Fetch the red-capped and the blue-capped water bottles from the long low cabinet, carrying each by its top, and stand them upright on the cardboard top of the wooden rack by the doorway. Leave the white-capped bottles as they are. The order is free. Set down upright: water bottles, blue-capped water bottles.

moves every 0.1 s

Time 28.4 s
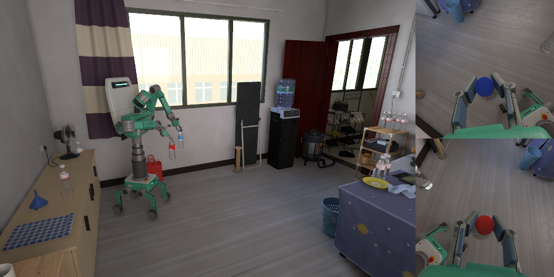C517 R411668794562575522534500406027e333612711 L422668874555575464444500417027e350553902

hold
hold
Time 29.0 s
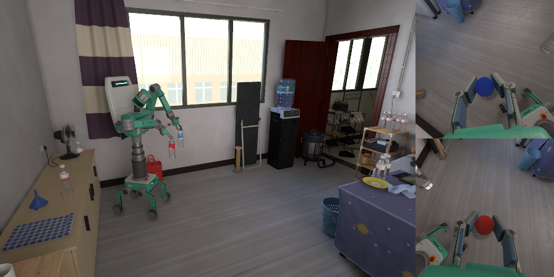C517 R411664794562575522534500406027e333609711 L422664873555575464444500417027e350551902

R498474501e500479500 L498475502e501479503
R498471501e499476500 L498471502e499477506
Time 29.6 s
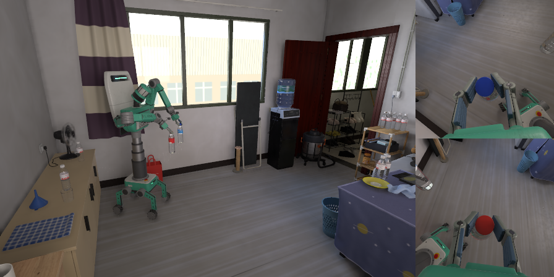C517 R411649793562575522534500406027e333595711 L422649873555575464444500417027e349536904

R498477501e501480500 L498478502e503480500
R498475502e500479500 L499475502e501479502
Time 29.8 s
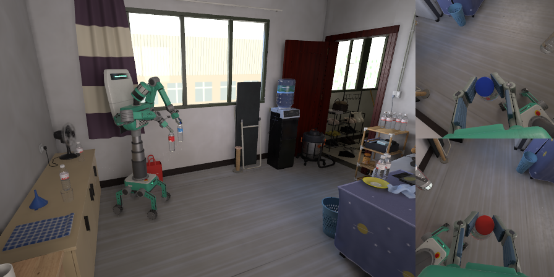C517 R411645793562575522534500406027e333590711 L422645874555575464444500417027e349532903

R498476502e500479500 L499476501e501480501
R499477501e501480500 L498478501e502481500
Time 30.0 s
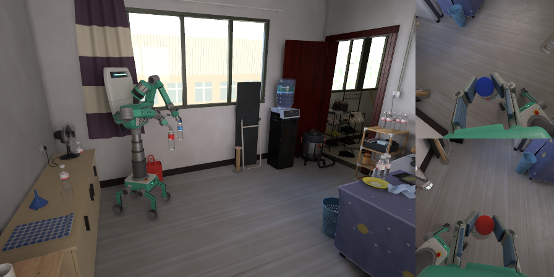C517 R411640794562575522534500406027e333586711 L422640873555575464444500417027e349527904

R499478501e501481500 L498479501e503481500
R499477501e501480500 L498478502e503480501
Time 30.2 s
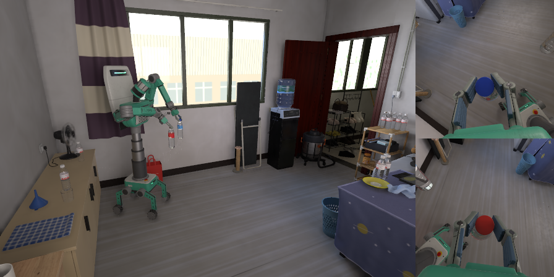C517 R411636793562575522534500406027e333582711 L422636873555575464444500417027e349523903

R498477501e501480500 L499477502e503480501
R498479502e501481500 L499479502e504481498
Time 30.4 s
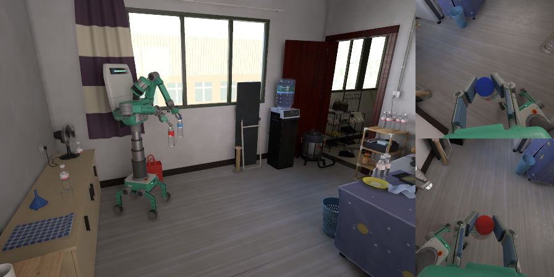C517 R411632793562575522534500406027e333577711 L422632873555575464444500417027e349518904

R498484502e502484500 L498484501e506485494
R498491501 L498491501e506493495
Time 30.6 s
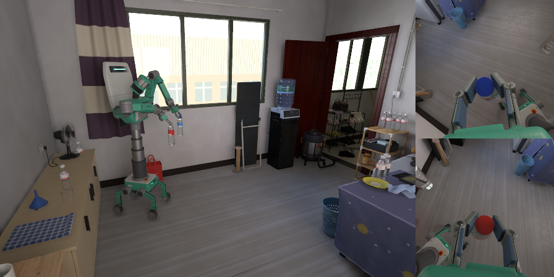C517 R411629794562575522534500406027e333573711 L422629873555575463444500417027e350515902

hold
hold
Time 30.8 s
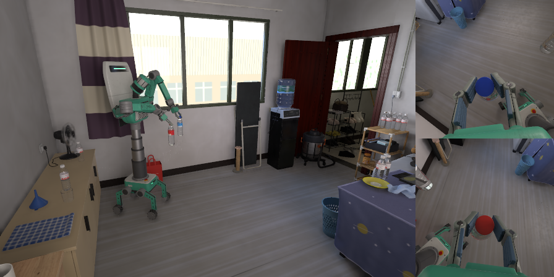C517 R411629793562575522534500406027e333573711 L422629873555575464444500417027e351514901

hold
hold
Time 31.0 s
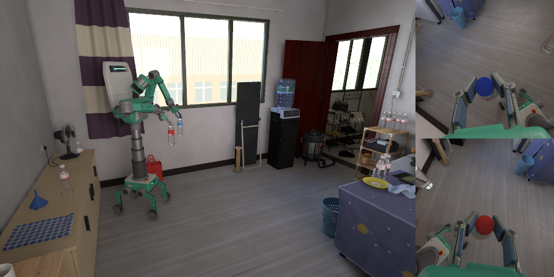C517 R411629793562575522534500406027e333573711 L422629873555575464444500417027e350514901

hold
B501500501
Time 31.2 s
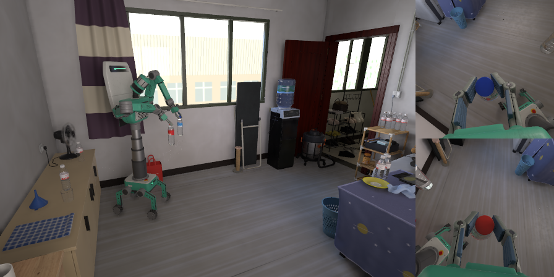C517 R411629793562575522534500406027e333573711 L422629873555575464444500417027e350514902

B505500501
B509500501
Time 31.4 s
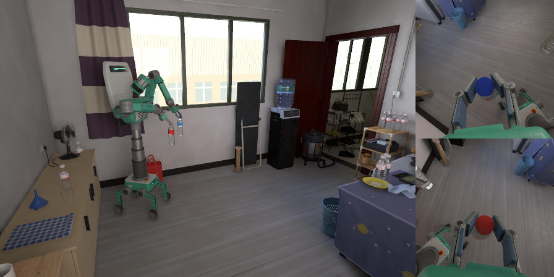C517 R412629793562575522534500406027e334573711 L423629873555575464445500417027e351514901

B513500502
B518499503
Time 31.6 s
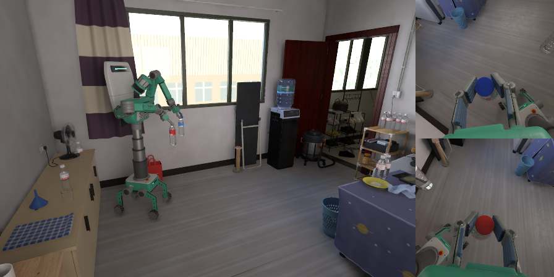C517 R415629793562575523534500406027e337573710 L426629873555575464445500417027e354514901

B522499504
B526499504
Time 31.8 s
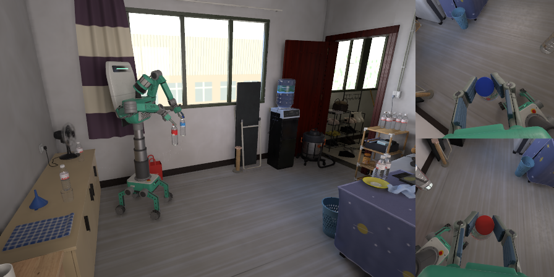C517 R421629792562575523535500406027e343573709 L431629872555575464445500416027e358514900

B530499504
B534499505
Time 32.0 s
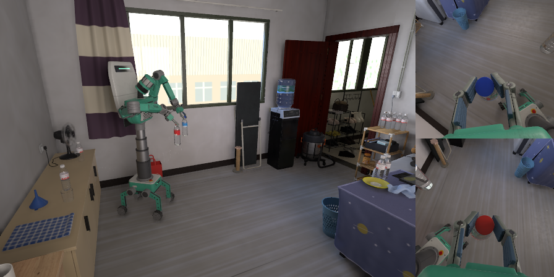C517 R428629791562575523535500406027e350573708 L438629871556575465446500416027e364514899

B538499506
B542499507
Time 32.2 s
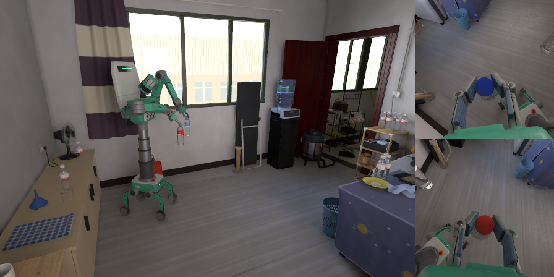C517 R437629790561575524536500407027e359573706 L446629871556575465447500415027e371514897

B545499507
B548499508
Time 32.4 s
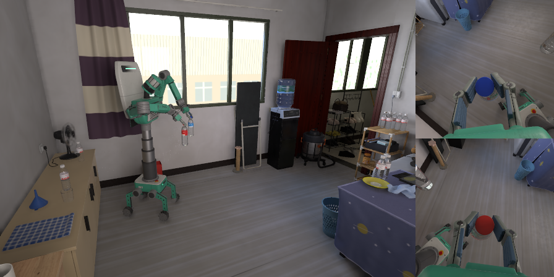C517 R447629789561575525537500407027e370573704 L456629870556575466448500415027e380514896

B551499508
B555498508
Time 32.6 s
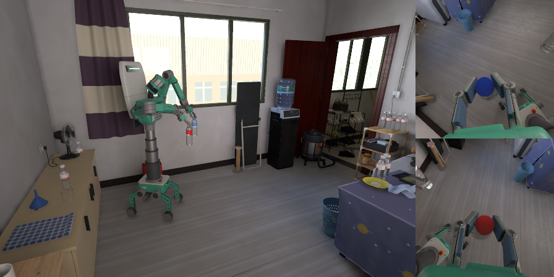C517 R459629788561575526539500408027e383573702 L466629869557575466449500414027e391514894

B558498509
B560498510
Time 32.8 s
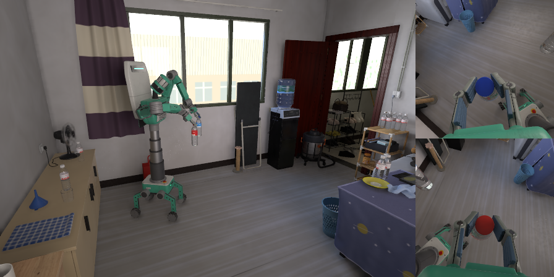C517 R473629787560575526540500408027e397573700 L479629868557575467450500413027e402514892

B562499510
B565499510
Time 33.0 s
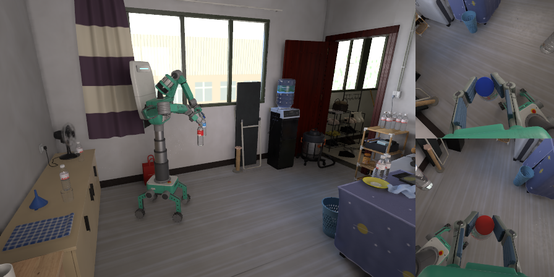C517 R487629786560575527541500409027e413573698 L492629867558575468451500413027e415514890

B567498510
B569498511
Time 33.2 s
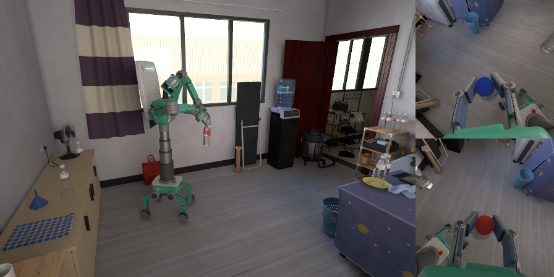C517 R499629786560575528542500409027e429573697 L503629867558575469452500412027e429514888

B571499511
B573499511
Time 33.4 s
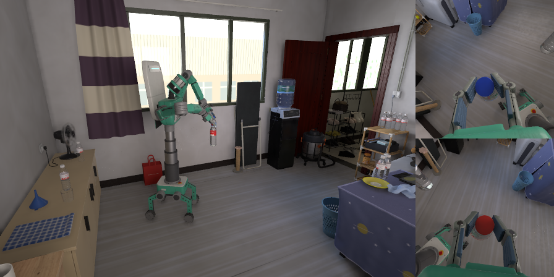C517 R519629785559575529544500410027e447573695 L521629866559575470454500411026e443514887

B573498511
B574498512
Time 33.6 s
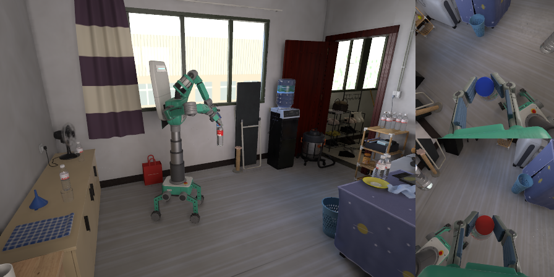C517 R536629785558575530546500411027e466573694 L537629866559575471456500410026e458514885

B574498512
B575498512
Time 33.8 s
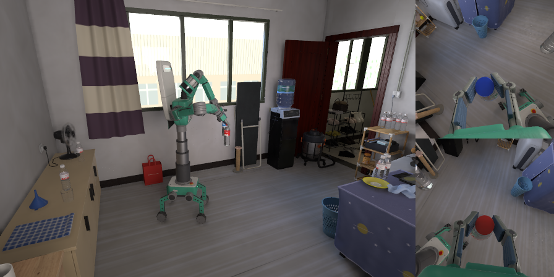C517 R553629785558575531547500412027e484573693 L553629866560575472458500409026e473514884

B575498512
B575498512
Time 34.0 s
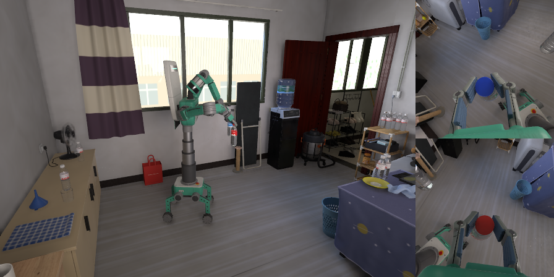C517 R571629786557575532549500413027e503573692 L568629867560575473459500409026e489514883

B575498511
B574499511
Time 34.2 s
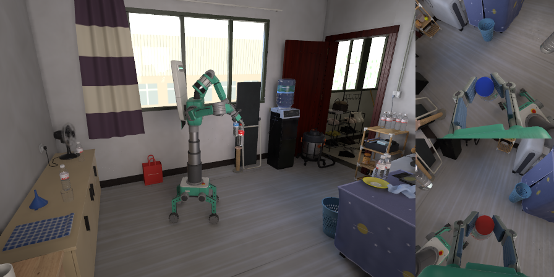C517 R588629786557575533550500414027e522573691 L584629867561575474461500408026e504514882

B573499512
B573498512
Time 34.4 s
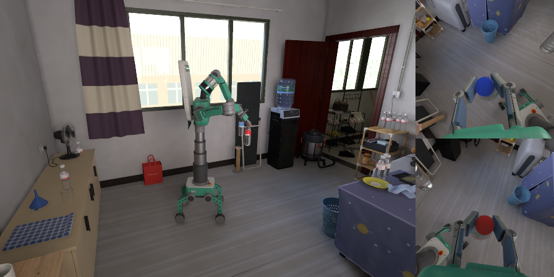C517 R604629788556575534552500415027e541573691 L599629869561575475462500407026e519514882

B571498511
B569498511
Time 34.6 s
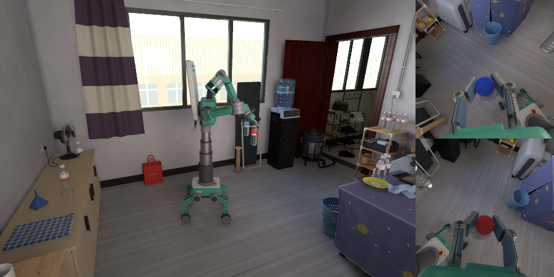C517 R621629789555575535554500416027e559573692 L614629870561575476464500407026e534514882

B568498510
B566498510
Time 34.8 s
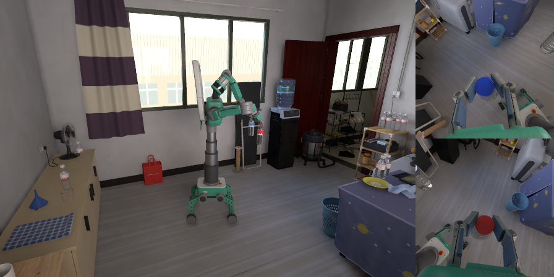C517 R636629790555575536555500416027e576573692 L628629871562575477465500406026e548514881

B563499510
B561499510
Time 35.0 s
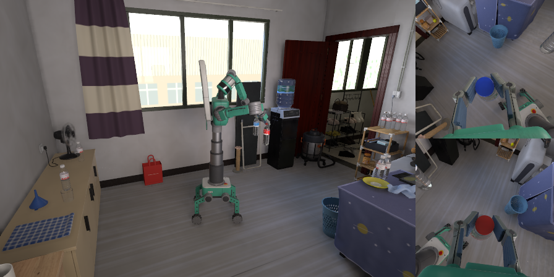C517 R650629792554575537556500417027e592573693 L641629872562575478467500406026e561514882

B559499509
B555498508
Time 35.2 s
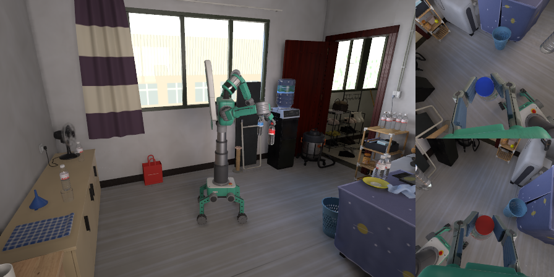C517 R663629794554575538557500418027e607573694 L653629874562575479468500405026e574514882

B552498508
B550499508
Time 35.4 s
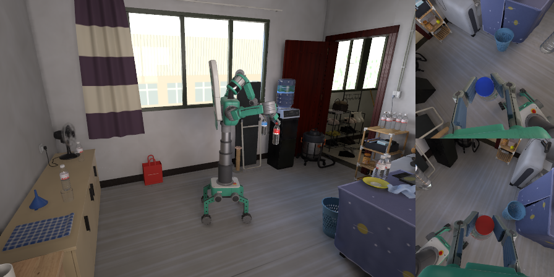C517 R675629795553575538558500419027e620573694 L664629876563575480469500405026e584514883

B546499507
B542499507
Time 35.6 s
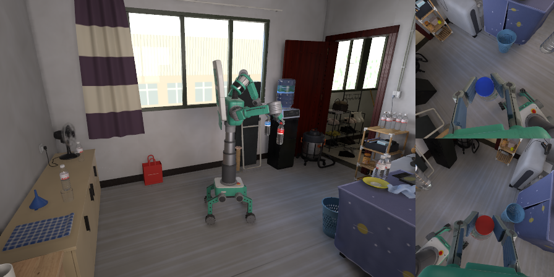C517 R685629797553575539559500419027e632573695 L674629877563575481470500405026e594514883

B539499507
B535499506
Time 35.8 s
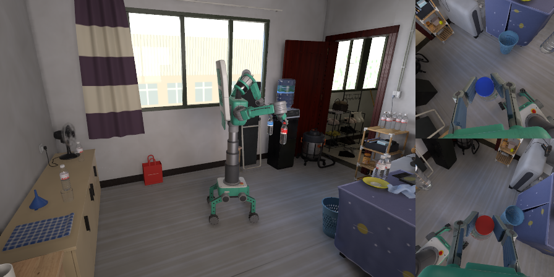C517 R694629799553575540560500420027e642573697 L681629878563575481471500404026e602514884

B531499505
B527499504
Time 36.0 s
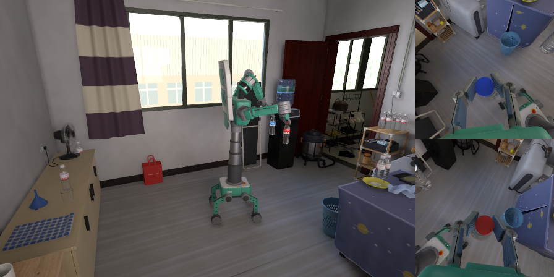C517 R701629800552575540561500420027e650573697 L687629880563575482472500404026e609514885

B523499503
L497497501 B519500503
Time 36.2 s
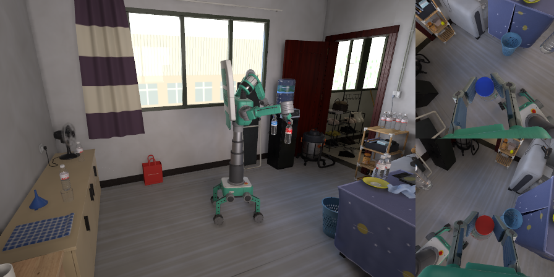C517 R706629800552575540561500421027e655573698 L692629880563575482472500404026e614514885

B515500502
B510500501
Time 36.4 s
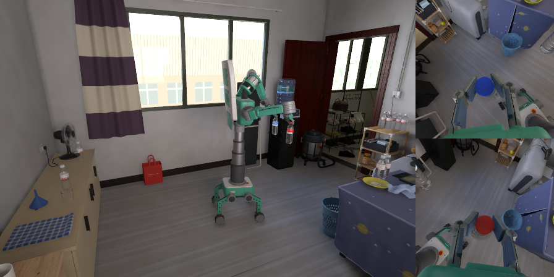C517 R709629801552575540561500421027e659573699 L695629881563575482473500404026e617514885

B506499501
hold
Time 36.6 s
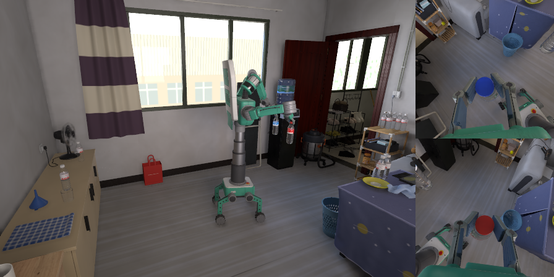C517 R710629801552575540561500421027e661573699 L696629881563575482473500404026e618514885

B503500501
B506500501
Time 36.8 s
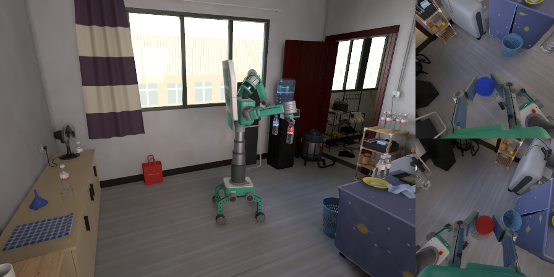C517 R710629801552575541561500421027e662573699 L696629881564575483473500404026e619514885

B511500501
B515500502
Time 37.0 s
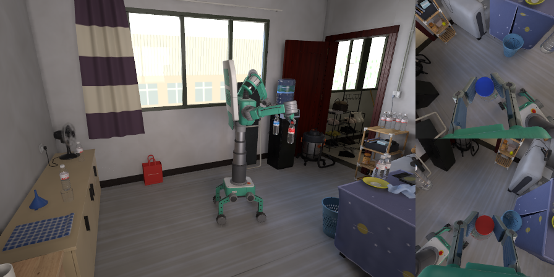C517 R713629802552575541561500421027e664573699 L698629881563575483473500404026e621514886

B520499503
B524499503
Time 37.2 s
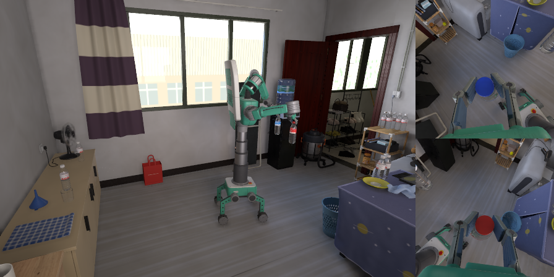C517 R718629803552575541562500421027e669573700 L703629882564575483474500404026e625514886

B528499504
B532499505
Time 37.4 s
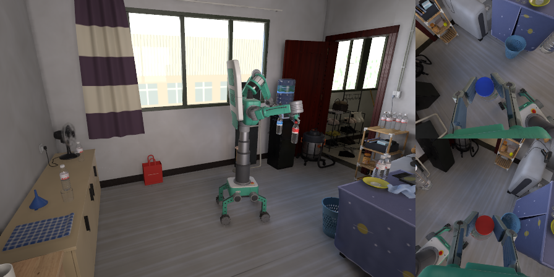C517 R724629804551575541562500422027e676573700 L709629883564575483474500403026e630514887

B536499505
B540499505
